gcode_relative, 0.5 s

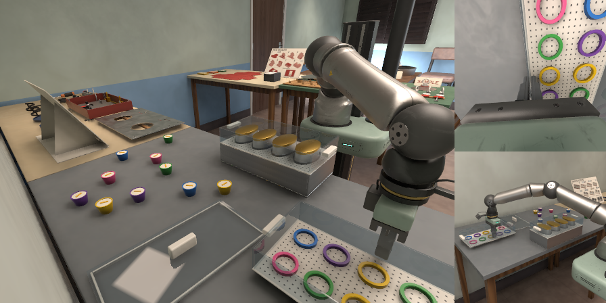R 632 350 52, -1 0 -100, 100 2 -1, 4. Base. Camera 1039 376 405, -63 -64 -43, -70 72 -4

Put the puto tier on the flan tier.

G91 G1 X-36.2 Y-46.8 Z106.5 A0.0 B0.0 C0.0 S0.2
M100 (base) 0.0 0.3 0.0
